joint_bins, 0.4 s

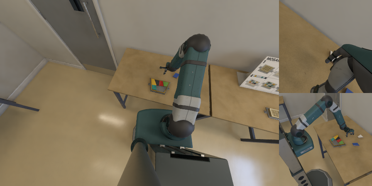R joints 6 55 104 -18 10, 644 -36 52, 6 10 -99, 97 -24 3, 50, tips 15 3 124, 15 92 126, 6 44 74. Torso joints 771. Base. Head 5 66. Camera -1 178 849, 41 4 -91, 9 -100 0

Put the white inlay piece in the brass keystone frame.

139 160 48 179 120 134 128 128 128 128 128 128 128 128 128 128 128 128 128 128 128
